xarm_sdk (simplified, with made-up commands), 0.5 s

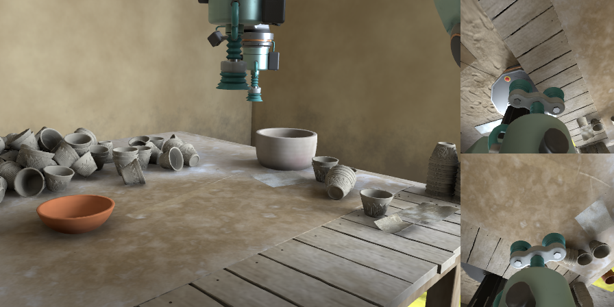R 413 -499 229, 0 0 -100, 0 -100 0, 40. L 459 -13 290, 0 0 -100, 0 -100 0, 40. Camera 460 443 323, 0 -98 -22, -100 0 2
right.set_servo_cartesian([413.0, -498.6, 229.1, 180.0, -0.1, 0.0])
right.set_gripper_position(850)
left.set_servo_cartesian([458.5, -13.2, 289.9, 180.0, 0.0, 0.0])
left.set_gripper_position(850)

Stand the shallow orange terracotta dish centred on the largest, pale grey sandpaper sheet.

right.set_servo_cartesian([413.1, -498.9, 173.7, 180.0, 0.0, 0.0])
left.set_servo_cartesian([458.6, -13.4, 234.4, 180.0, 0.0, 0.0])
